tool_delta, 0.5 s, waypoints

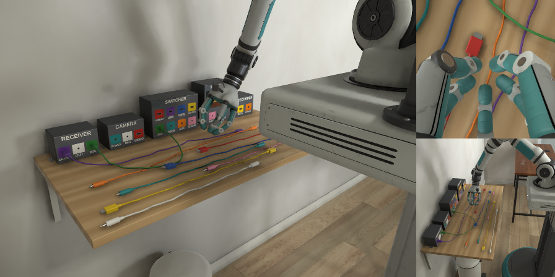R 9 352 956, -43 85 -30, -19 24 95, 26, tips 0 -21 146, 20 -7 146, 13 17 146, -13 17 147, -20 -7 147. Base. Camera 1336, 0 38 93, 100 -1 0

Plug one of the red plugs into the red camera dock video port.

R476497507512524478501t500501500i500500500m499501500r500500500l500500500 B500500500
